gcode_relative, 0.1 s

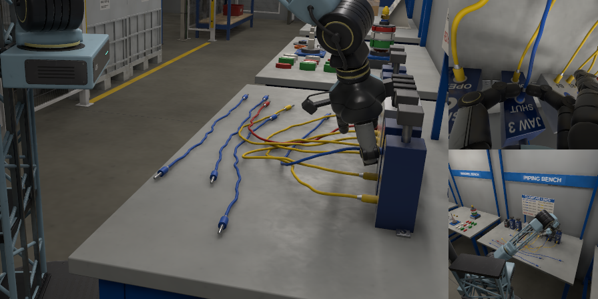R 744 -401 928, 32 23 -92, 9 96 27, 7, tips 0 -17 157, 30 105 171, 0 14 159, -30 103 172. Base. Camera 367 -1426 1293, 9 94 -33, 100 -8 4

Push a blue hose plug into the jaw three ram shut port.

G91 G1 X-2.8 Y1.0 Z4.6 A0.0 B0.0 C0.0 S18.6
M100 (thumb) 0.0 -2.1 0.8
M100 (index) 0.0 3.2 -2.7
M100 (middle) 0.0 3.3 1.2
M100 (ring) 0.0 2.6 -2.3
